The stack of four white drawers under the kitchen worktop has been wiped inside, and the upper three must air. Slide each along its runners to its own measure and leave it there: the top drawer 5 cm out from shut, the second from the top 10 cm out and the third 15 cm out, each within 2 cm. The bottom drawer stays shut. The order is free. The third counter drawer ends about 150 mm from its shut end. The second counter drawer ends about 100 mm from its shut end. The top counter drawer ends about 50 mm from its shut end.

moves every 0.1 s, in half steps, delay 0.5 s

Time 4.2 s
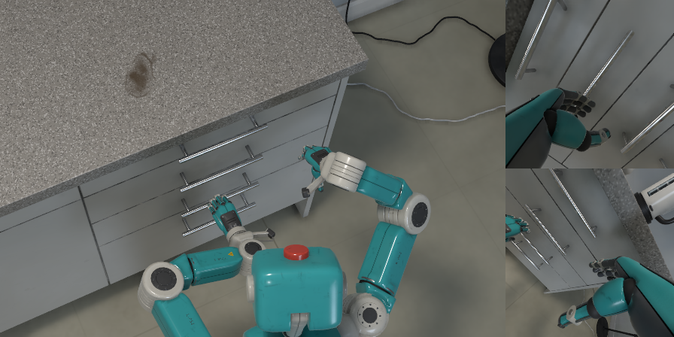C563 R546878437500600500455500589063t510492581i514569582m503570583r492570580l481569568e592879418 L504929438471578555536562430031t509490582i514449582m503449583r492448580l482447572e474896380

L483542534e540542491
L484528523e537528493
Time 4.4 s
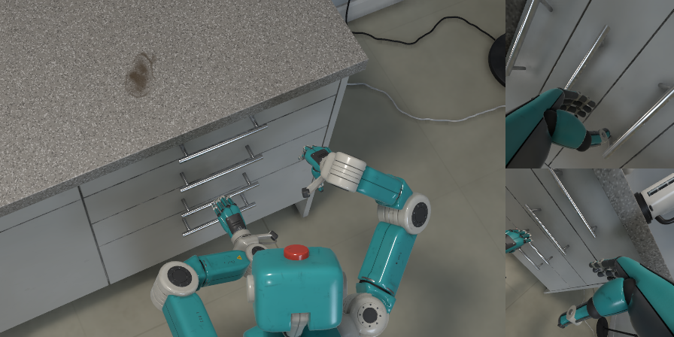C563 R546878437500600500455500589063t510492581i514569582m503570583r492570580l481569568e592879418 L506940443468572562533569436031t509490582i514449582m503449583r492448580l482447572e480904383

L488518514e529518496
Le517510497
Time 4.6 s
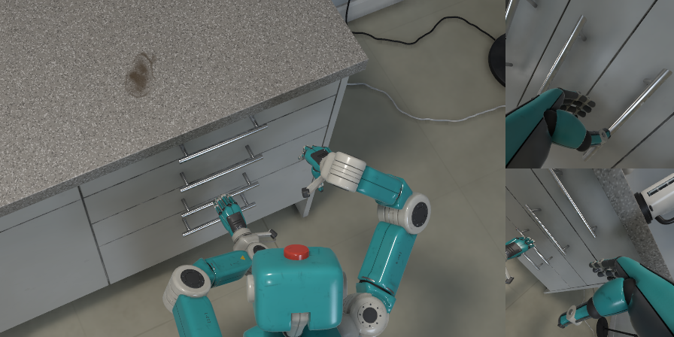C563 R546878437500600500455500589063t510492581i514569582m503570583r492570580l481569568e592879418 L506948449467569564531572438031t509490582i514449582m503449583r492448580l482447572e486911384

hold
L497496496
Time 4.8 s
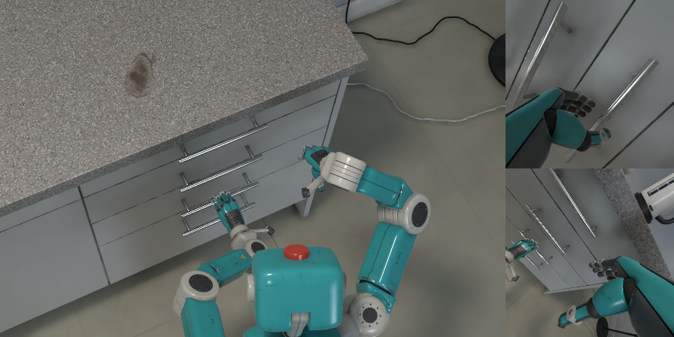C563 R546878437500600500455500589063t510492581i514569582m503570583r492570580l481569568e592879418 L505953452467569565531573439031t509490582i514449582m503449583r492448580l482447572e491917383

hold
Lt501494500i500504500m500505500r500505500l500504500
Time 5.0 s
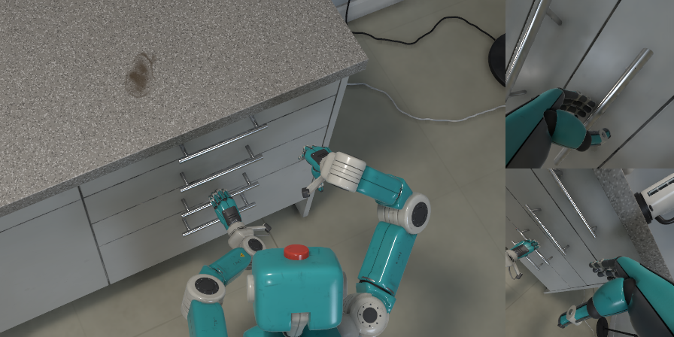C563 R546878437500600500455500589063t510492581i514569582m503570583r492570580l481569568e592879418 L503957456467569565531572439031t509490582i514449582m503449583r492448580l482447572e494920382

hold
Li500504500m500505500r500505500
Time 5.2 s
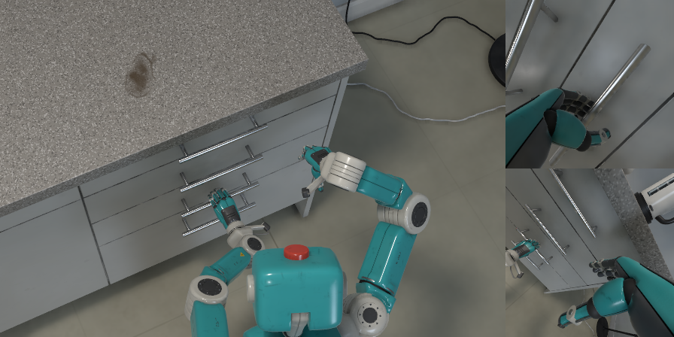C563 R546878437500600500455500589063t510492581i514569582m503570583r492570580l481569568e592879418 L503958456467569564531572439031t509490582i514449582m503449583r492448580l482447572e496921382

Lt500495500i500504500m500506500r500505500l500504500
Lt500495500i500504500m500506500r500505500l500504500
Li500504500m500506500r500505500l500504500
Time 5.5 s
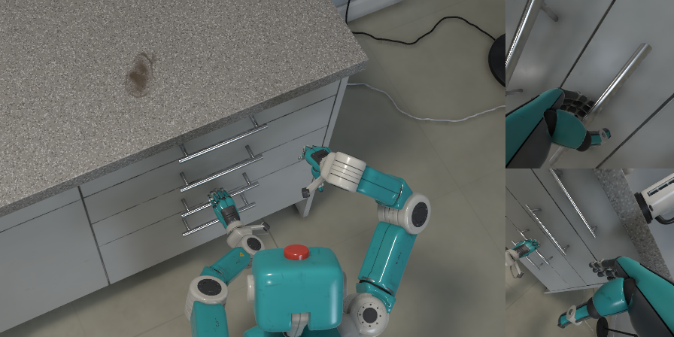C563 R546878437500600500455500589063t510492581i514569582m503570583r492570580l481569568e592879418 L502958456467569564531572439031t509490582i514449582m503449583r492448580l482447572e496921382

Lt500496500i500504500m500506500r500506500l500505500
Lt500495500i500504500m500506500r500506500l500505500
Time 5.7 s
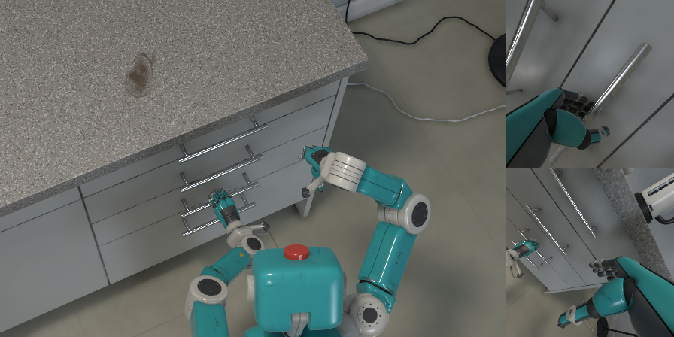C563 R546878437500600500455500589063t510492581i514569582m503570583r492570580l481569568e592879418 L502958456467569564531572439024t510486582i514452583m503452583r492452580l482450572e496921382

Lt500495500i500504500m500506500r500506500l500505500
Lt500495500i500504500m500506499r500501499l500502500
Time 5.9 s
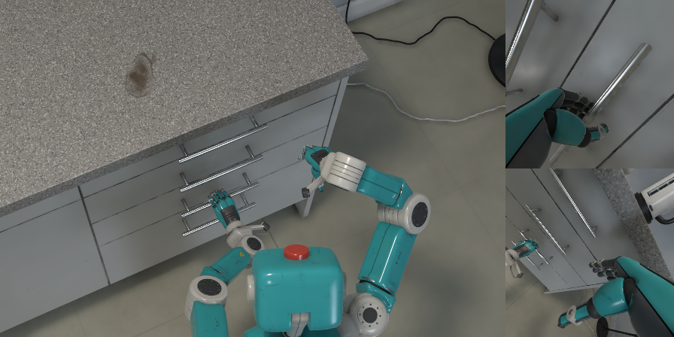C563 R546878437500600500455500589063t510492581i514569582m503570583r492570580l481569568e592879418 L502958456467569564531572439020t510484582i514454583m503455583r492454580l482451572e496921382

L500498496t500495500i500504500m500504499r500500499l500500499
Lt500495500i500505500m500501499
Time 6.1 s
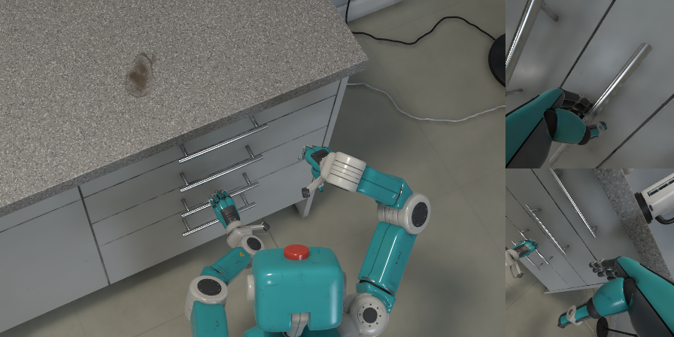C563 R546878437500600500455500589063t510492581i514569582m503570583r492570580l481569568e592879418 L502958456467569564531572439013t510481582i514456583m503459583r492458580l482454572e496921382

L501498494i500503500m500502499r500501500l500501500
L504498487t502484493i499508497m501506497r501503499l500501500
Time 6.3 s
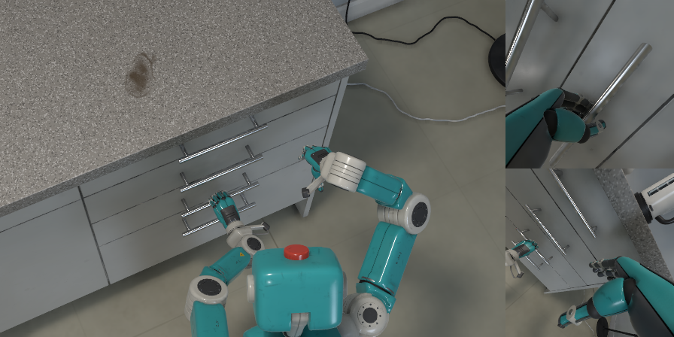C563 R546878437500600500455500589063t510492581i514569582m503570583r492570580l481569568e592879418 L502958456467569564531572439008t510478582i514459583m503462583r492461581l482457572e496921382

L509498478t504472482i499517491m501511494r501505498l500502500
L518498464t506467473i499523486m501515491r501508496l500504499e481514489
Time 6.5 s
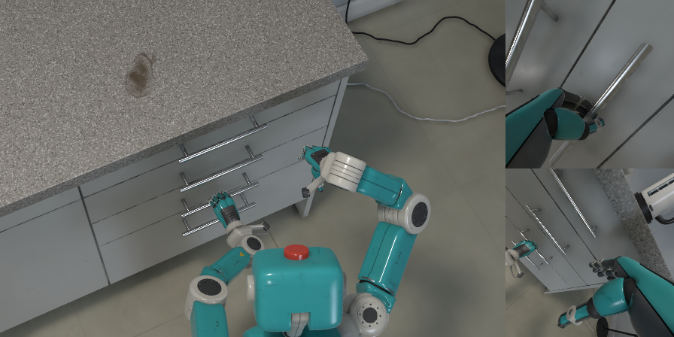C563 R546878437500600500455500589063t510492581i514569582m503570583r492570580l481569568e592879418 L502958457467569564531572439002t510475582i514461583m503465584r491462581l482458573e496921382

L525496450t505471475i499523486m501516490r501509496e476522481
L532494435t505471477i499522487m501515491l501506499e476524477
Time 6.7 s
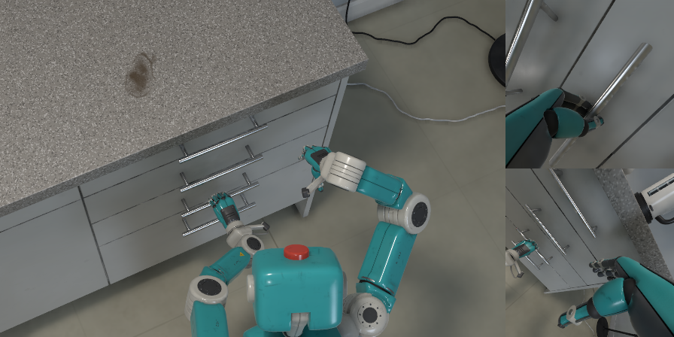C563 R546878437500600499455500589063t510492581i514569582m503570583r492570580l481569568e592879418 L502958457467569564531572438000t510474583i514462583m502465583r491461580l482457572e496921382

L534492430i499519489m501511493r500505498
L535494428t505470476i499518490m501509494
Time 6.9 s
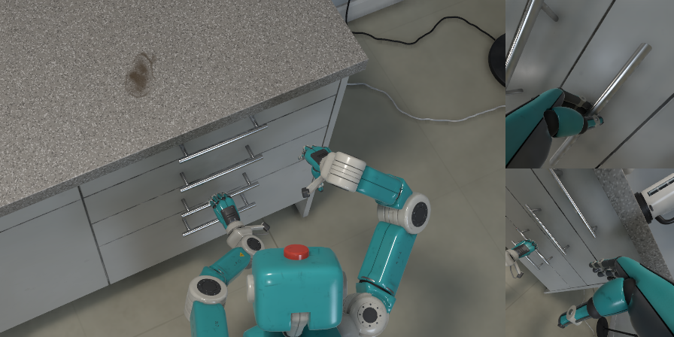C563 R546878437500600499455501589063t510492581i514569582m503570583r492570580l481569568e592879418 L502958456467569564531572439000t510472583i514461584m503464584r491460581l482457572e496921382

L534494430
L533494432
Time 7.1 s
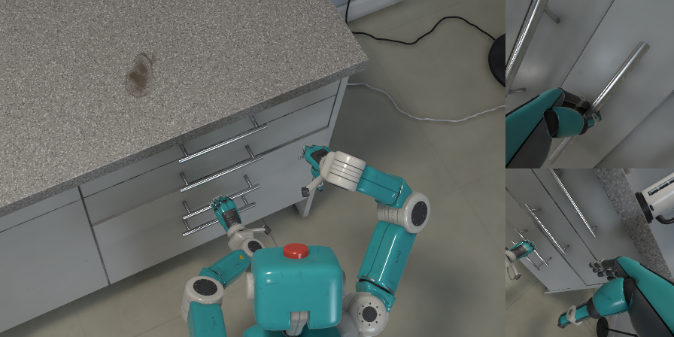C563 R546878438500600499455501589063t510492581i514569582m503570583r492570580l481569568e592879418 L504958454467569564531572438000t511468581i513462583m503465583r492461581l482456572e494922381

L531494437
L526494446
